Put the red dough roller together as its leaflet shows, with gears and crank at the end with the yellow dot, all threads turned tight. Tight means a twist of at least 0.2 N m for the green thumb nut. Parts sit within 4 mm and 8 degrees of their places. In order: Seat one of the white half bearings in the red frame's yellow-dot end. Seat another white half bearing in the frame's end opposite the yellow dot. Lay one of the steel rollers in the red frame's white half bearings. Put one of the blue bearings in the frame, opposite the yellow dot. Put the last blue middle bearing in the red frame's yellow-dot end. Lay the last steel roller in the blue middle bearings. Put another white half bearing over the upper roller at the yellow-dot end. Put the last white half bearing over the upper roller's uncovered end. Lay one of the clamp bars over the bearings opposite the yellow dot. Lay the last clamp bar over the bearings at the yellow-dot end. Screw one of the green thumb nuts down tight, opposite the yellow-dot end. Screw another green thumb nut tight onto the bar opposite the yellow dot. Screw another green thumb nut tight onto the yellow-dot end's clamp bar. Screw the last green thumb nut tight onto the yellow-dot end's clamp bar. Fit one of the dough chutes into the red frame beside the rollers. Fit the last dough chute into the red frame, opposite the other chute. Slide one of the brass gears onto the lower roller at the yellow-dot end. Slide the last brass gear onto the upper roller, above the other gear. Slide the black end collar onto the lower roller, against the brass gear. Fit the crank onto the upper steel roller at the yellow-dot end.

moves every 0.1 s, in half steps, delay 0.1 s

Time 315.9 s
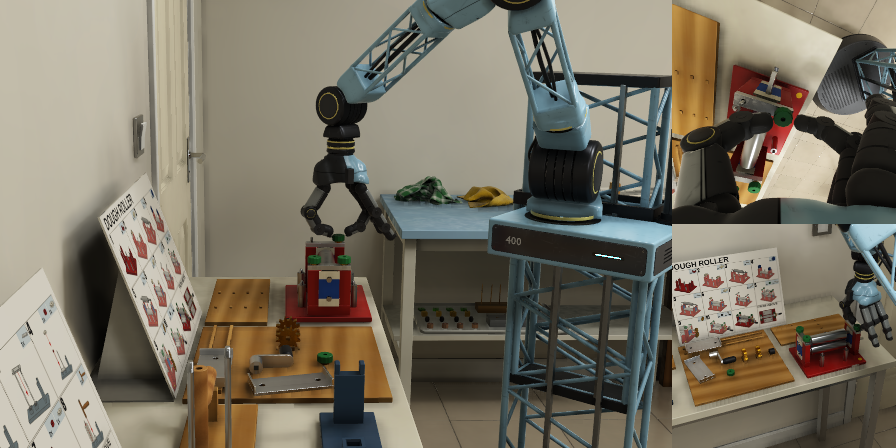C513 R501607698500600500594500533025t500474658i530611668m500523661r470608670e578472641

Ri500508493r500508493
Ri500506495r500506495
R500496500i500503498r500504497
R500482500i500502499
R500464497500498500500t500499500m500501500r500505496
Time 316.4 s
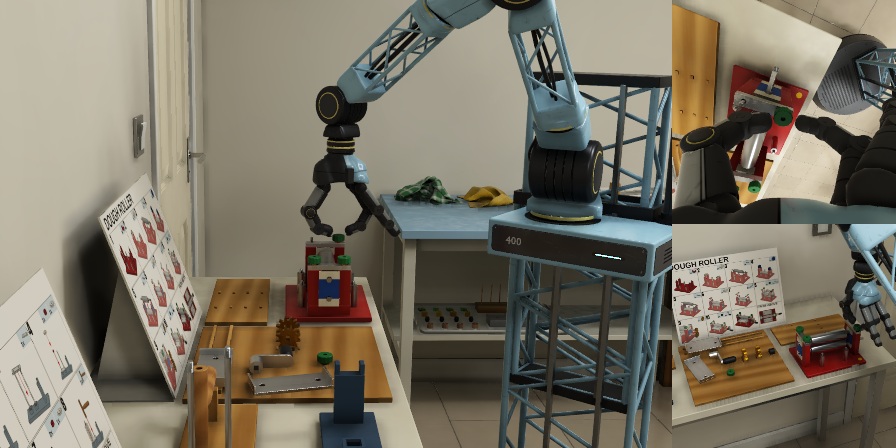C513 R501606698500600500594500533028t500473658i530624657m500524660r470618663e578471641

R500446490500490500500r500505495
R500440476500478500500
R499450456500464500500r500504496
R497468442500450500500r500503497
R496488436501440498500r500503497
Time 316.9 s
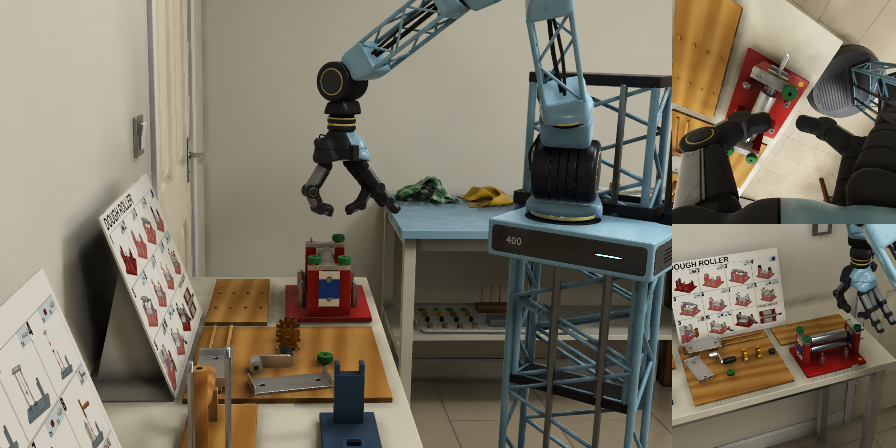C513 R501593692499600500586501551029t500472658i530625657m500525660r470620661e588466644

R496502439501434498500
R497508444498432499500r500503497
R497510449497430500500r500503497
R497510452499432502500r500503497
R497510452500432500500r500503497
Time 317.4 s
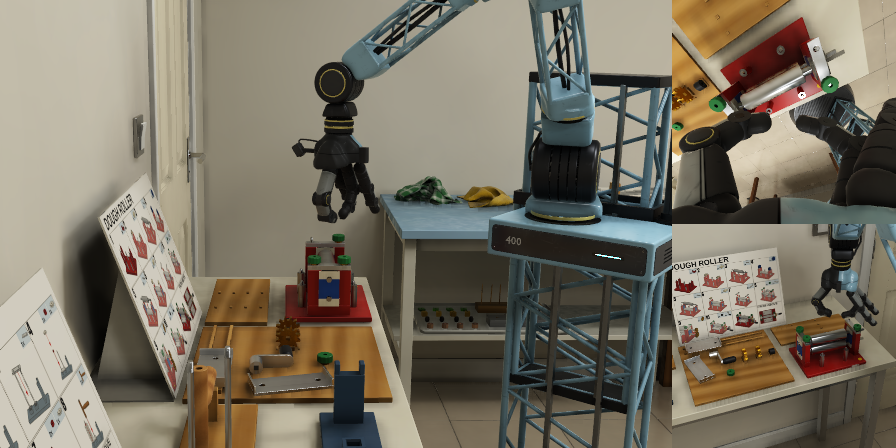C513 R500594677500600500540500592029t500472658i530625657m500525660r470618663e593461650

R498510450500432500500r500504497
R497510452497432500500
R499510453497432500500
R499510453500432500500r500505496
R497512452500432500500r500505496
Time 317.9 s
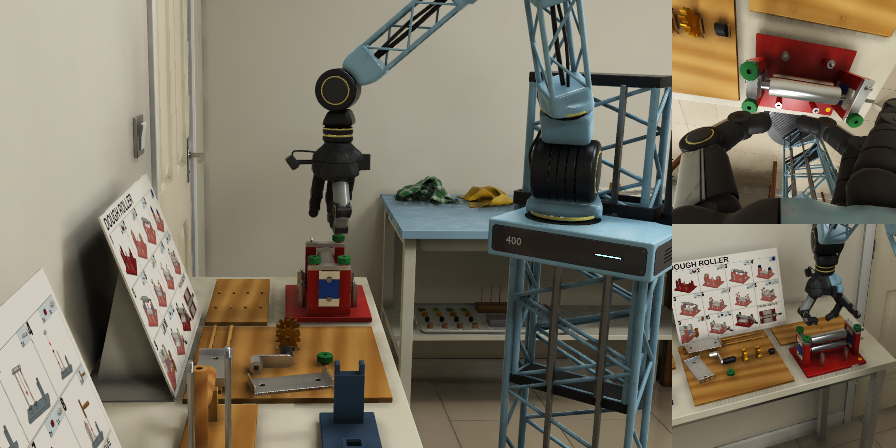C513 R500597664500600500479500598029t500472658i530625657m500525660r470620661e592459655

R498510450498432499500r500504496
R499510453497432500500
R497510452497432500500r500503497e492502501
R497510452499432502500r500503497
R497510452500432500500
